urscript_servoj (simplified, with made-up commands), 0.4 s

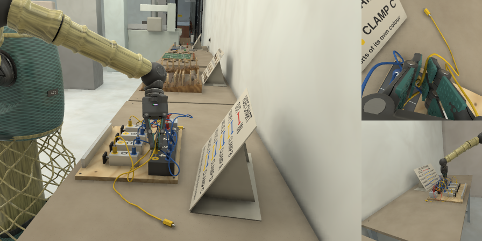R joints 124 28 47 99 -94 -80 123, 830 -233 126, 28 -49 -83, -87 -49 0, 12. Torso joints 583. Base. Camera 1201 -1001 501, -33 88 -33, 93 36 3
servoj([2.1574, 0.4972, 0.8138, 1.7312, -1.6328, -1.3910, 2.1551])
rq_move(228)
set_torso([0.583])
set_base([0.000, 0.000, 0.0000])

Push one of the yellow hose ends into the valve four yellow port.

servoj([2.1581, 0.4942, 0.8142, 1.7351, -1.6304, -1.3925, 2.1611])
rq_move(239)
set_base([0.000, 0.000, -0.0001])
